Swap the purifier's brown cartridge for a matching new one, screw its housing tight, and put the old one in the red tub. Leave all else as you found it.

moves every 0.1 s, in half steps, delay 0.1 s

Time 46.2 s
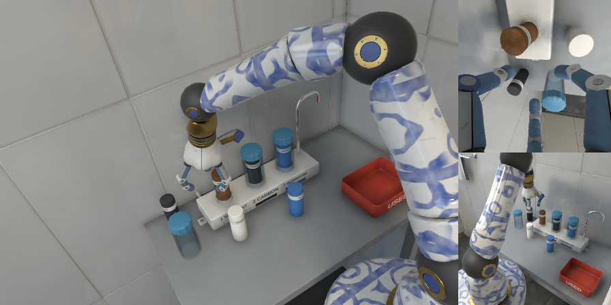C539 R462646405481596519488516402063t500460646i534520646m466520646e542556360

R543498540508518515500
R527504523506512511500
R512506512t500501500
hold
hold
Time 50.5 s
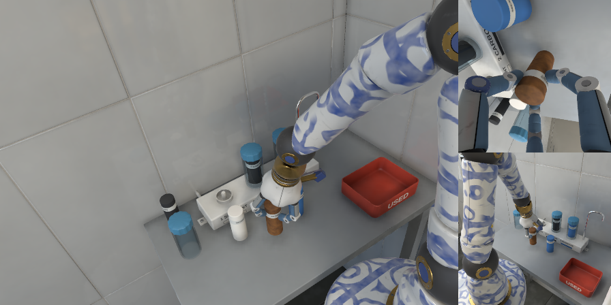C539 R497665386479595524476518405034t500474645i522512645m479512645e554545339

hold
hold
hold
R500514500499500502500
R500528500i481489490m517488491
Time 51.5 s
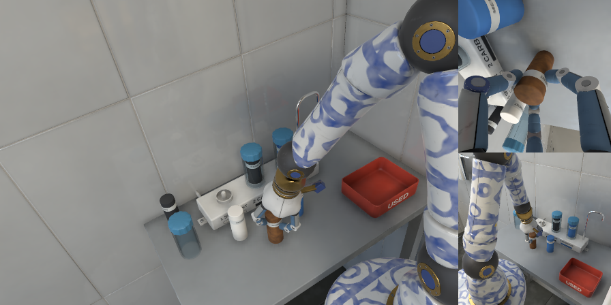C539 R497671386479595524475518405036t500473646i522512645m477512645e550546344

Rt500499500i502501500
Rt500498500i502501500m499501500
Ri502501500m499501500
hold
Ri502501500m498501500
Ri503502501
Rt500499501m498501501
Rt500498501m498501501
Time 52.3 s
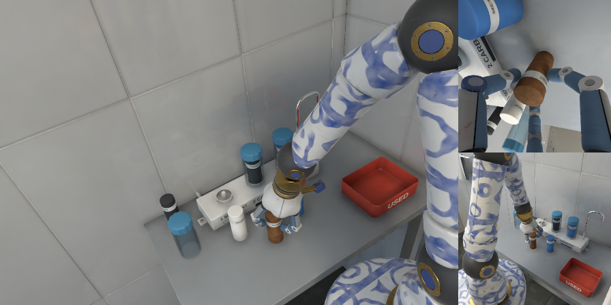C539 R497672386479595523475518405046t500469646i527515646m474515646e550546344

hold
R501496498t500497500i503502500m497502500
R504478495t500493500i507504500m493504500
R509458491t500493500
R511446490
R502444490499500502500
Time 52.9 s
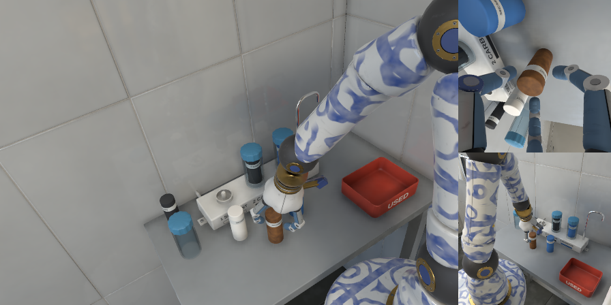C539 R499664384479595524475518405060t500462647i533519646m467519647e555544336

R465454504496498503500
R428468517496496503500
R411486525498496504500
R415496522500498504500
R438504515
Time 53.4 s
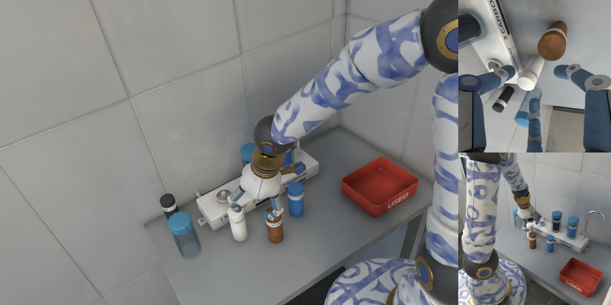C539 R482657387476595522477516404062t500461647i534519646m466519647e552546343

R464512510499498502500
R485508504
hold
hold
R500500500
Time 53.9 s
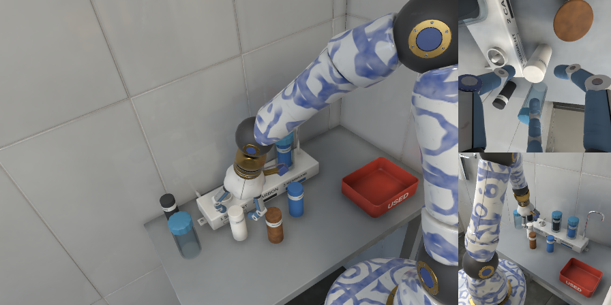C539 R477658388475595521478515404062t500461647i534519646m466519647e550548347

R500504500
R498516499
R496530500t500503500i498499500m502499500
R490546507t500505500i496498500m504497500
R489552510t500505500
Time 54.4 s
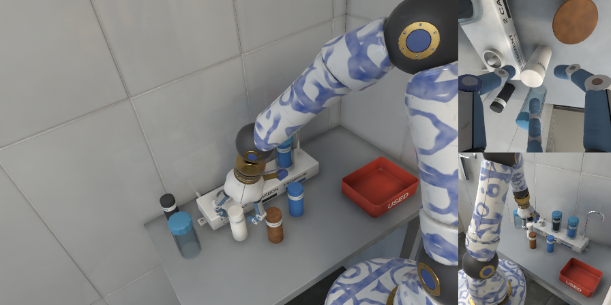C539 R476664389475595521478515404059t500463647i533519646m468519647e546550351

R489542508t500501500i499499500m501499500
R493526506t500506498i493496498m507496498
Rt500501500i498499500m501500500
R499502502t500505499i494497499m506497499
Rt500498501i502501501m498501501
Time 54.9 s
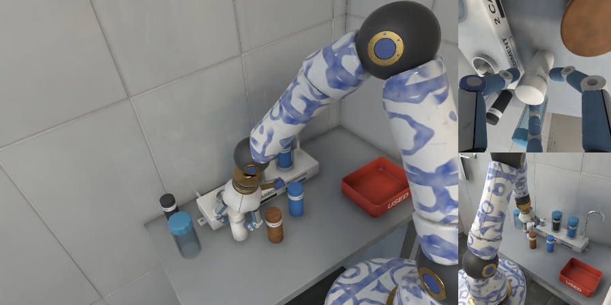C539 R474671390475595521478515404046t500469646i527516646m473515646e542553355

Rt500504501i497498501m503498501
Ri493496501m503498501
Rt500505500i495497500
Rt500506500i495497500m505497500
Rt500501500i499500500m505497500
Rt500507497i491495496m509495496
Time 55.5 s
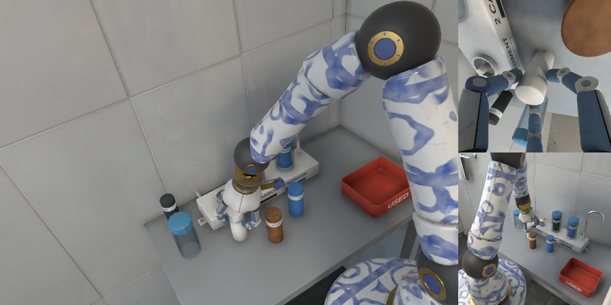C539 R474671390475594521478515404038t500473647i523513647m476514647e542553355

Rt500513495i483490492m517491492
Rt500513495m516491492
hold
Rm514492493
hold
hold
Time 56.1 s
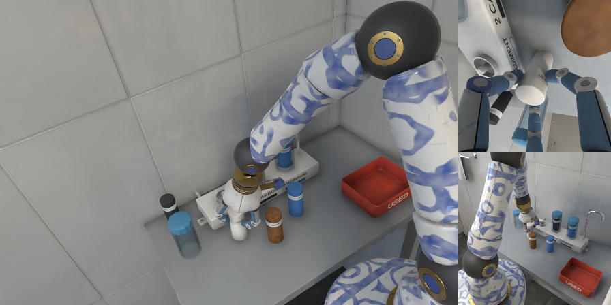C539 R474671390475594521478515404035t500474646i521512646m478513646e542553355

R500480500
R497460505500502500500
R492440527500506500500
R483428550498508499500
R474432570497508496500t500513495i484490492m515491493
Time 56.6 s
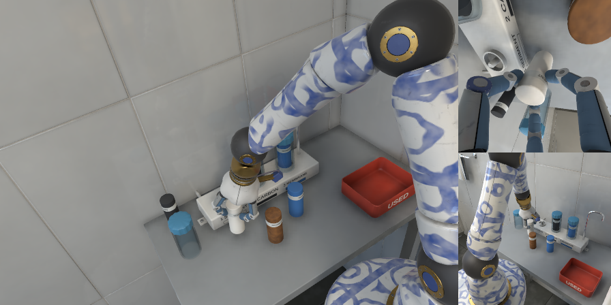C539 R473661394475594522475515404035t500474646i521512646m478513646e546551354

R469444580499506497500t500515494i482489491m517490492e498522546
R470462579498506499500t500516493i480488489m520489490e492528549
R476474570498506499500t500517493i479487489m521488490
R482492547
R492506523503504499500
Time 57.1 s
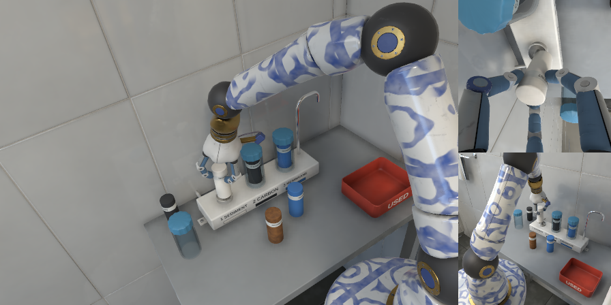C539 R465650414479596520470513406034t500474646i521512646m478513646e544558365

R498508508502502501500
R499502502
hold
hold
Rt500511496i485491493m514492494
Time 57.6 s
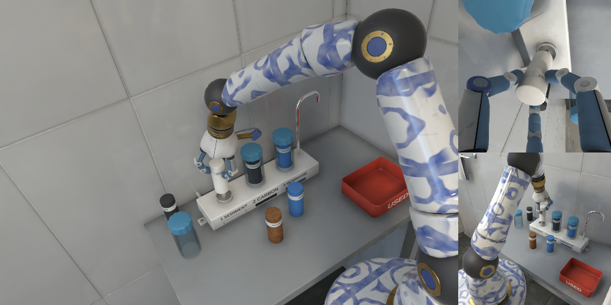C539 R465651415479595521469514406034t500474646i521512646m478513646e543558366

R501504498501500498500
R500508496499500497500
R499510497499500497500
R500510500
R500510500
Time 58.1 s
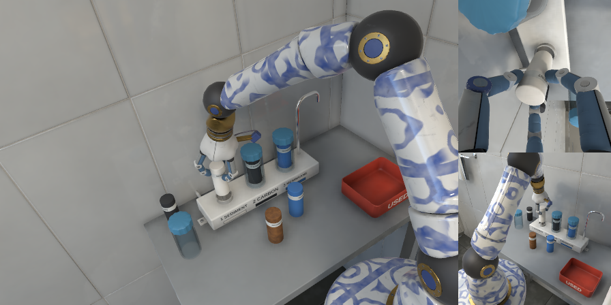C539 R465653415480596521469514406035t500474646i521512646m478513646e542559366

R499512497
R498512499
R500512500
R502510501
R503510499
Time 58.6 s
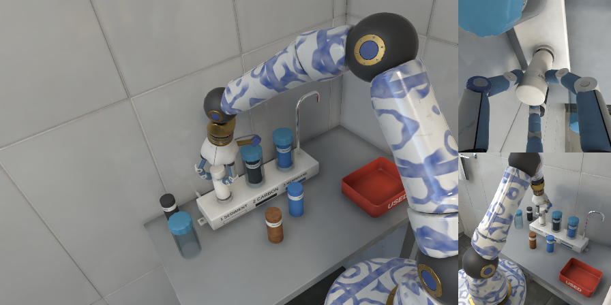C539 R464656415480596521469514406035t500474646i521512646m478513646e542560367

R501512498
R500512500
R499510502
R500510500
R501510498
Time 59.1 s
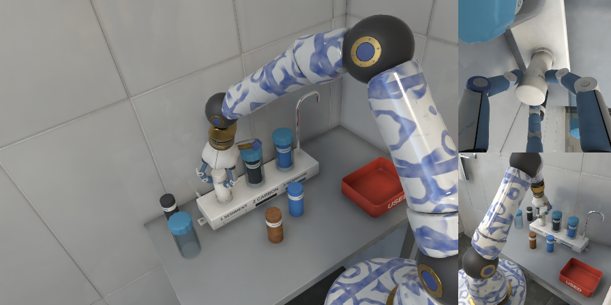C539 R464659415480596521469514406035t500474646i521512646m478513646e541561368

R500510500
R500510500t500514494i484489491m517491492
R500498500t500516494i482488491m519490491
hold
hold
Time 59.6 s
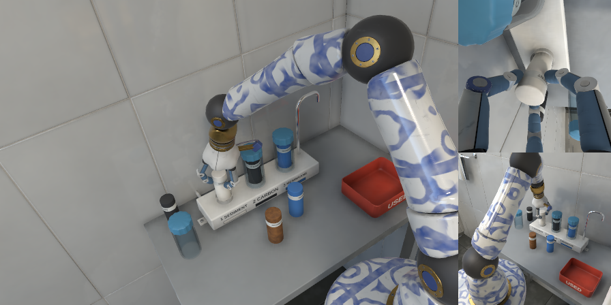C539 R464660415480596521469514406035t500474646i521512646m478512646e541561368

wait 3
Rt500508497i490494496m510495496
Rt500499500i499500500m501500500
Ri501500500m499500500
Rt500499500i501501500m499501500
Rt500499500i502501500m499501500
Rt500498500i502501500m498501500
Rt500496500i504502500m497502500
Ri502501500
Rt500498500i503502500
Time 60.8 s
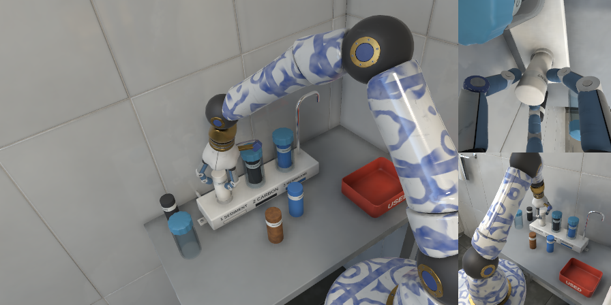C539 R464660415480596521469514406044t500469647i525514647m474515647e541561368

R500500500
R501492498t500496500i505503500m496503500
R505476494t500490500i510506500m491505500
R509460491t500487500i512507500m488507500
R510452489498498499500
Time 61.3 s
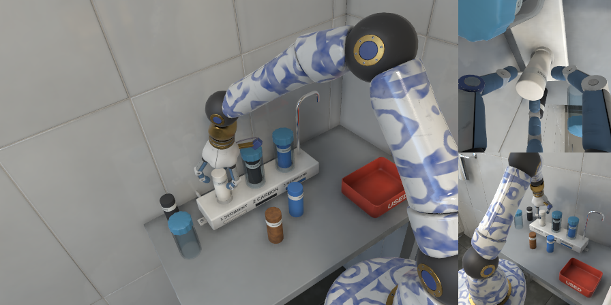C539 R465655414480596521469514406063t500460647i534520647m466520647e542559366

R492458479498490495500t500494500
R468472461495476487500
R448486442493466481500
R438498434491462481500
R435504427491460482500
